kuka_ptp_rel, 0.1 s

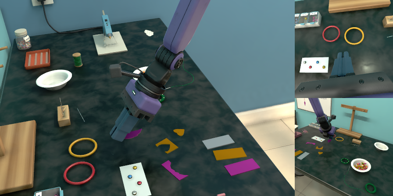R joints 44 -65 70 86 117 22 35, 567 159 49, 38 50 -78, 80 -60 0, 4. Camera 144 653 563, 47 -70 -55, -85 -52 -6

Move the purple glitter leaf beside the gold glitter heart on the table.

GRIP(5.8)
